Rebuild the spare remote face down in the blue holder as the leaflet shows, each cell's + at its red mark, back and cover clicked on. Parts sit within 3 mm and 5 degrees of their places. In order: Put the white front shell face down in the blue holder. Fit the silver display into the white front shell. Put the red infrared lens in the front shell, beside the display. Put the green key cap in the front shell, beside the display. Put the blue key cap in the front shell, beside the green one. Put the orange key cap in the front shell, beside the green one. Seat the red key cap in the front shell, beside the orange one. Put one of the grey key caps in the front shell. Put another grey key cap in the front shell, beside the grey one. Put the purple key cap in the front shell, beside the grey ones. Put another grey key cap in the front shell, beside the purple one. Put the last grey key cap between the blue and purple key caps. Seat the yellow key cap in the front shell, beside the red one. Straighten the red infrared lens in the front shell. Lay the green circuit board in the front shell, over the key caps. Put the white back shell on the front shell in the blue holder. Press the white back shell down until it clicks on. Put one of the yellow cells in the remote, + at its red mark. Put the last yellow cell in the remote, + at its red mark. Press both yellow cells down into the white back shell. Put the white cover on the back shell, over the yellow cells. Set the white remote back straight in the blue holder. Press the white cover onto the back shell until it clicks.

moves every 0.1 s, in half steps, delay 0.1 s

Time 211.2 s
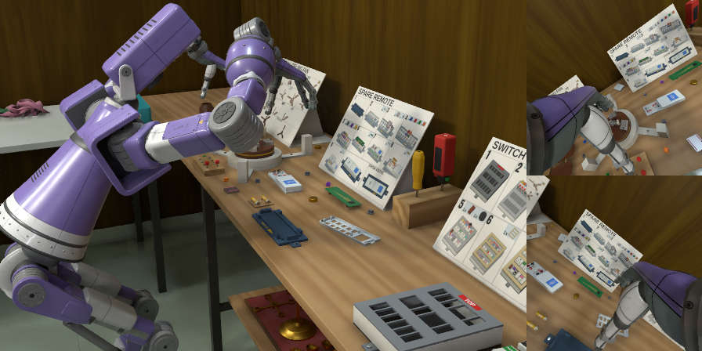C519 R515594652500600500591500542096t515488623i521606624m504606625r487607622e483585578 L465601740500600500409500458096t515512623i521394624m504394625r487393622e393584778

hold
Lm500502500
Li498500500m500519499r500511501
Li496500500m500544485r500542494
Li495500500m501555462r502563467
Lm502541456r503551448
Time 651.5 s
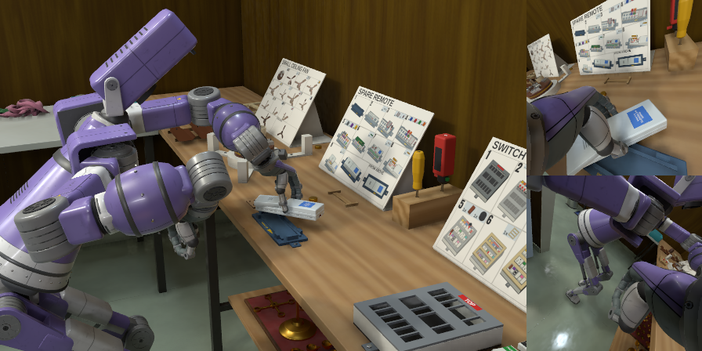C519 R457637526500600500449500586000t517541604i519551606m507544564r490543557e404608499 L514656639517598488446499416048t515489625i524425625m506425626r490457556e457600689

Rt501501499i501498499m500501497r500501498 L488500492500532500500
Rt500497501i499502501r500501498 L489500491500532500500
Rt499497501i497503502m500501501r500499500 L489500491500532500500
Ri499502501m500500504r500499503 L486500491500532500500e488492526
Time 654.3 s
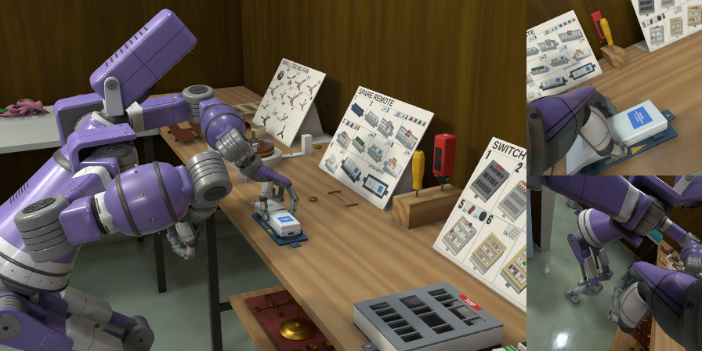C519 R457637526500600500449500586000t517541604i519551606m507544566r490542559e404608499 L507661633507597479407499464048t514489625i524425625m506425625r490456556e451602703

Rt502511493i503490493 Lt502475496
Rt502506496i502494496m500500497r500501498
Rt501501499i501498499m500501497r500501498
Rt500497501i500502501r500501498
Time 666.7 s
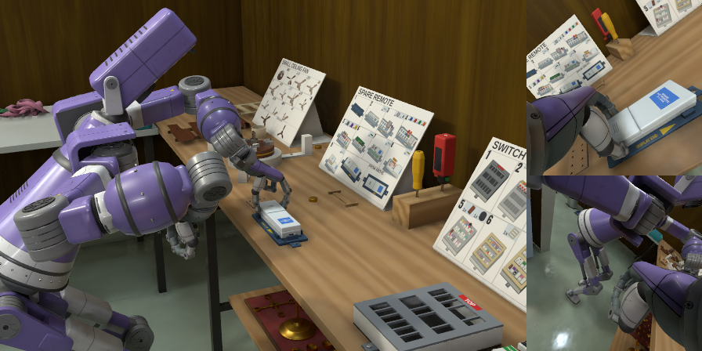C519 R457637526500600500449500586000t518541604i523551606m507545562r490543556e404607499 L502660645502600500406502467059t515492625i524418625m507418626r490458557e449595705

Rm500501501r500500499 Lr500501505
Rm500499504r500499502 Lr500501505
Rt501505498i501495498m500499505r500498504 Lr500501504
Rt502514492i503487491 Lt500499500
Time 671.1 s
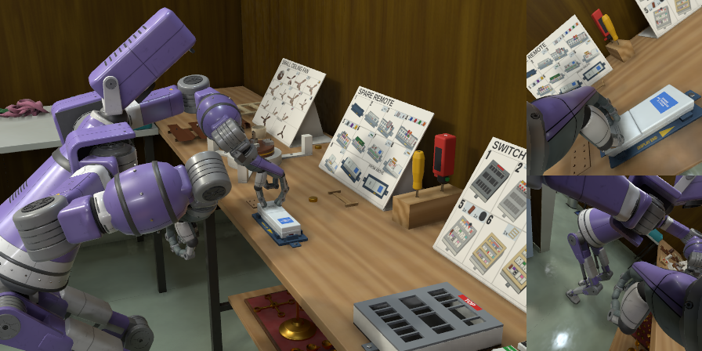C519 R457637526500600500449500586000t517539604i520553606m507544565r490542557e404607499 L502657645500600499406500466024t515473624i523434625m506434625r490460566e449595706

Rt503520487i503482487m500500501r500500501 Lt501499500m501500501
Rt503515490i503486490m500500497r500501498
Rt503511493i503490493m500500497 Lm501499501
Rt502506496i502494496m500500497r500501498 Li501499500
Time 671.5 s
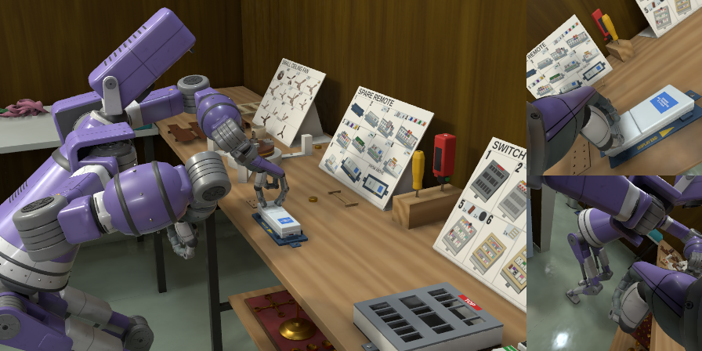C519 R457637526500600500449500586000t517541604i519551606m507544564r490543557e404607499 L502657645500600499406500466024t515473624i523434625m507434625r490460566e449595706

Rt501501499i501498499m500501497r500501498
Rt500497501i499503501r500501498
Rm500501501r500500499 Lm500498501
Rm500499504r500499502 Li500499501
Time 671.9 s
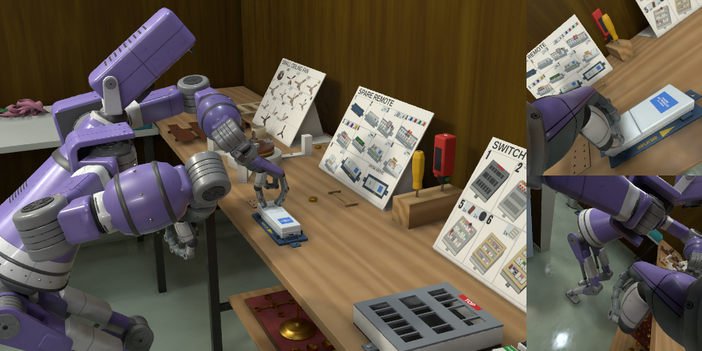C519 R457637526500600500449500586000t517539604i520553607m507545561r490544555e404607499 L502657645500600499406500466024t515473624i524434625m507434625r490460566e449595706

Rt501505497i501494497m500499505r500498504 Lt501500500i500497501m500496501
Rt502514492i503486491 L499522501t501507500i500490500m500490501
Rt504519487i504482487m500500501r500500501 L499512501t501514500i500482500m500482501e502496496
Rt503515490i503486490m500500497r500501498 L500496500t502523500i500474499m499475500
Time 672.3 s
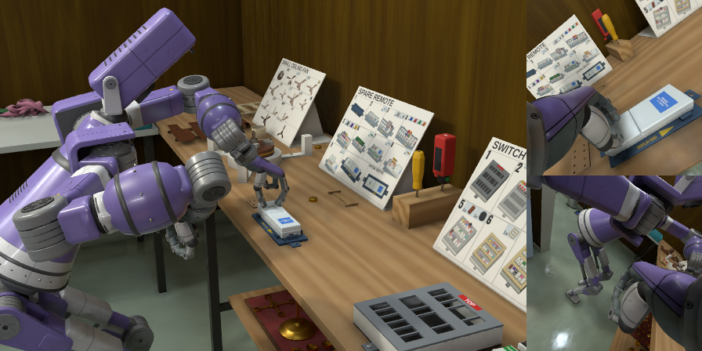C519 R457637526500600500449500586000t517541603i519551606m507544566r490542558e404607499 L502657645500600499406500467031t515475623i524429625m506429625r490460566e449594706

Rt503511493i503490493 L499478499503500500500t501528499i499473498m499473499
Rt502506496i502495496r500501498 L502474496504500499500t500512500i500490500m499484499
Rt501501499i501499499m500501497r500501498 L502488493503500497500t499501500i500502501m500501500
Rt500497501i499503501r500501498 L502500493501498499500t499495501i500507502m501508501
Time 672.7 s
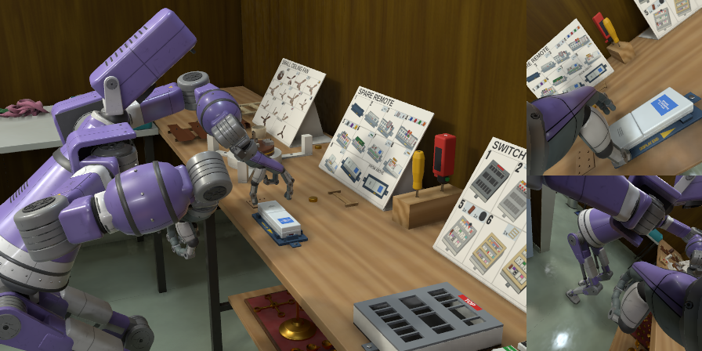C519 R457637526500600500449500586000t518541604i523551605m507544562r490543556e404607499 L502653644501600501406501467076t516498624i524407625m505405624r490460566e449592704

Rm500501500r500499500 Li500505501
Ri499502501m500499504r500499503
Rt501505498i501495498m500499505r500498504
Rt502514492i503487492
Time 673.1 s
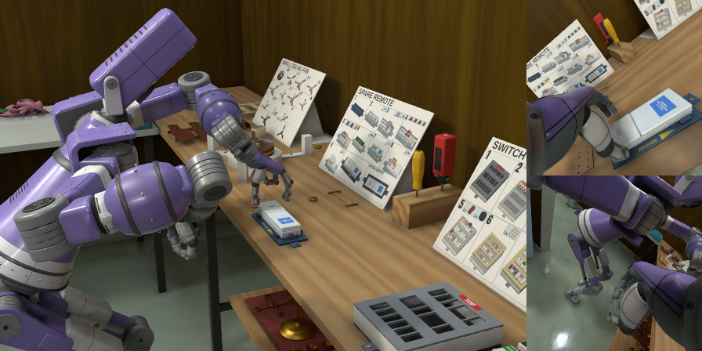C519 R457637526500600500449500586000t517539604i520553606m507544564r490542557e404607499 L502654644501600501406501466067t515494624i524412626m506412625r490460566e450592704

Rt503520487i503482486m500500501r500500501 L500506500
Rt503516490i503486490m500500497r500501498 L500512503
Rt502511493i503490493 L500520503499500499500
Rt502506496i502494496r500501498 L500524503
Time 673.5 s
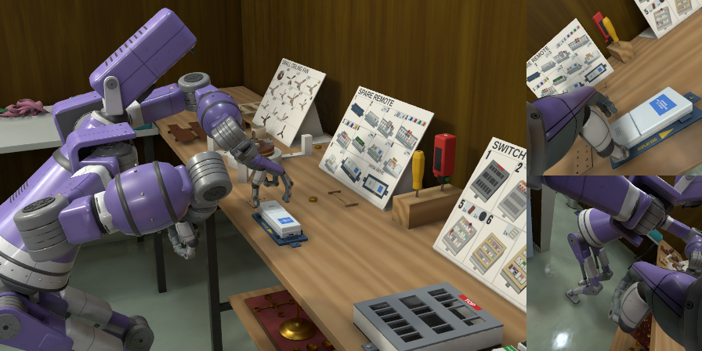C519 R457637526500600500449500586000t517541604i519551606m507544563r490543557e404607499 L502656644501600501406501466067t515494624i524412626m506412625r490460566e450593704

Rt501501499i501498499m500501497r500501498 L499524501
Rt500497501i499503501r500501498 L500518500
Rm500501501r500500499 L500512500
Rm500499504r500499502
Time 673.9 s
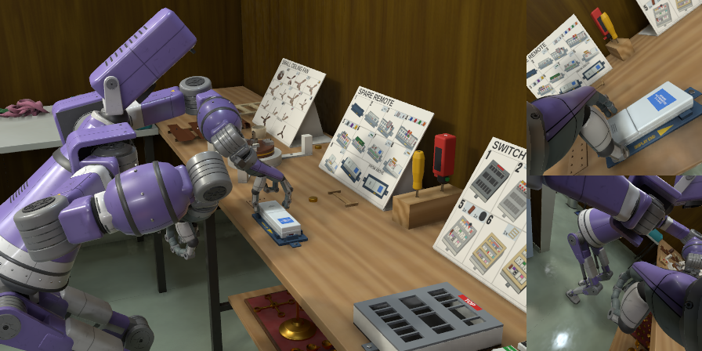C519 R457637526500600500449500586000t517539604i520553607m507545561r490544555e404607499 L502660644501600501406502466067t515494624i524412626m506412625r490460566e450596704

Rt501505497i501495497m500499505r500498504
Rt502514492i503487491
Rt503519487i504482486m500500501r500500501 Lm500501500
Rt502515490i503486490m500500497r500501498 Lt500496500i500503500m500505500
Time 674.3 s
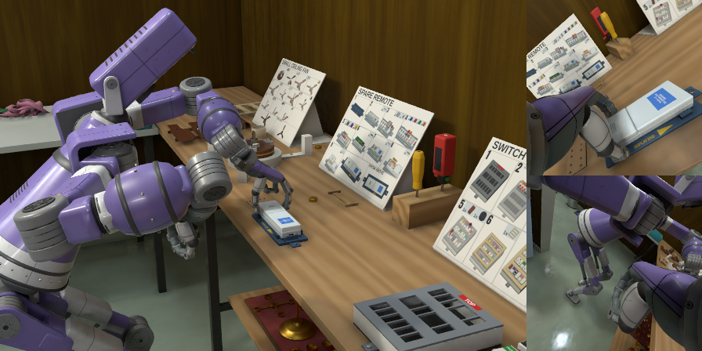C519 R457637526500600500449500586000t517541603i519551606m507544566r490542558e404607499 L502660644501600501406502466067t515494624i524412626m506412625r490460566e450596704

Rt502510494i503490494
Rt501506496i502494496r500501498 Lt500496500i500503500m500505500
Rt501501499i501498499m500501497r500501498 Lt500496500i500504500m500505500
Rt500497501i500503501r500501498 Lt500496500m500505500
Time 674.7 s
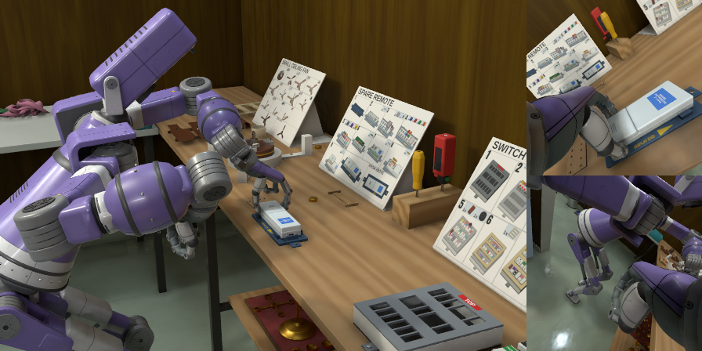C519 R457637526500600500449500586000t518541604i523551606m507544562r490543556e404607499 L502660644502600501406502466057t515490624i523416626m506418625r490460566e450596704

Rt500497501i497503502m500501501r500499500 Lt500496500i500504500m500505500
Rm500499504r500499503 Lt500496500i500504500m500499500
Rt500505498i500495498m499499505r500498504 Lt500501500i500505500m500499500
Rt502514492i502487491 Li500505500
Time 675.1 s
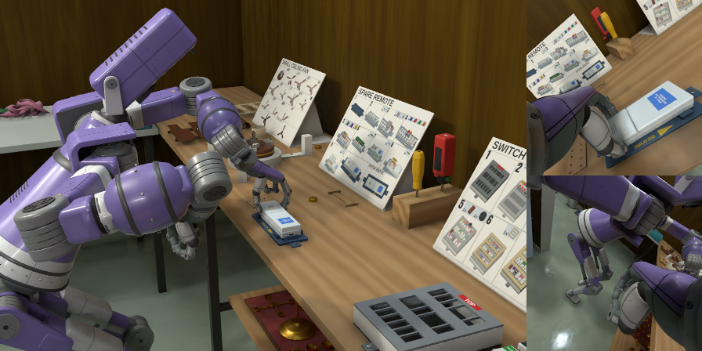C519 R457637526500600500449500586000t518539604i520553607m507544565r490542557e404607499 L502660644502600501406502466052t515487625i524420626m506419625r490460566e450596704

Rt503520487i504482486m500500501r500500501 Lt500494499i500502499m500504499r500500499
Rt503515490i503486489m500500497r500501498 Lt501486498i500506499m500508498r500500497
Rt502511493i503490493 Lt501479497i499510499m500511498
Rt502506496i502494496r500501498 Li499510499r500500497
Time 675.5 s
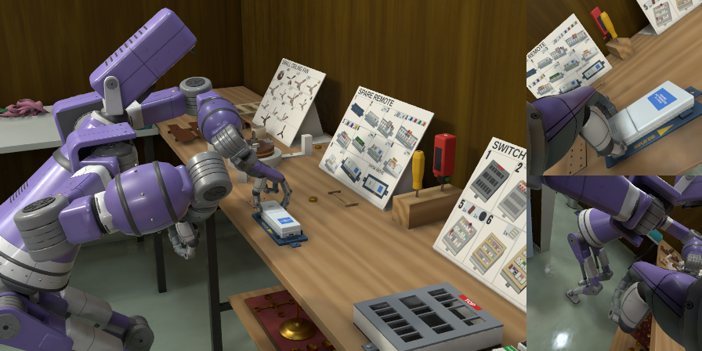C519 R457637526500600500449500586000t517541604i519551606m506544563r490543557e404607499 L502660644501600501406502466049t515485624i524421625m507421625r490460564e450596704

Rt501501499i501499499m500501497r500501498 Lt501480497i499512499m499511498r500500497
Rt500497501i499503501r500501498 Lr500500497
Rt499497501m500501501r500500499 Li499511498r500500497
Rm500499504r500499502 Lr500500497
